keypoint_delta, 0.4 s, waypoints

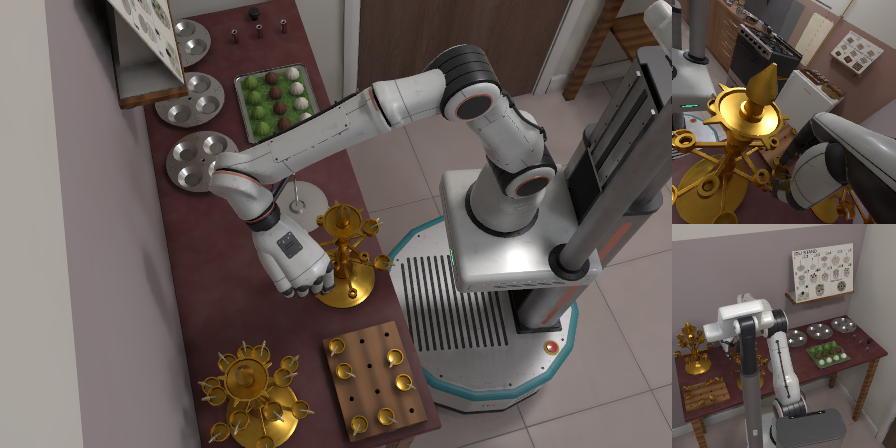R -47 1188 512, 9 100 2, 65 -4 -76, 14, tips 21 42 177, 21 91 178, 10 64 89, -15 61 79, -31 59 72. Base. Camera 1358, 0 88 47, 100 0 0

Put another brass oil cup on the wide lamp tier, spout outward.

R496502512509499494491501514t500511497i501490497m500500500r500500499l501500500 B500501500
